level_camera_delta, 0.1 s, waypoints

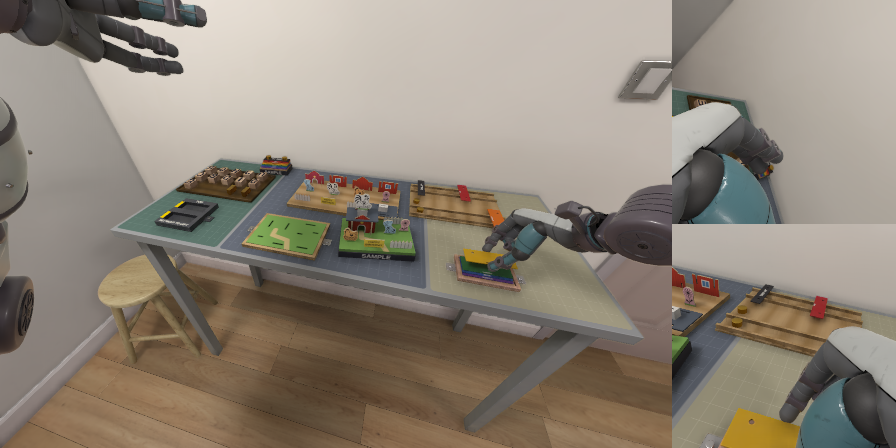R 357 399 398, -38 92 10, 26 0 97, 21, tips 21 29 154, 22 86 155, 9 55 91. L -227 8 443, 72 21 66, 69 -33 -64, 119, tips 21 14 152, 30 -130 154, 6 -130 154. Base. Camera 454, 0 62 79, 100 0 0

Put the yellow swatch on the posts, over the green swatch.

R500500500500501501497t500501500i500499500m500500500 L500500499 B500500500
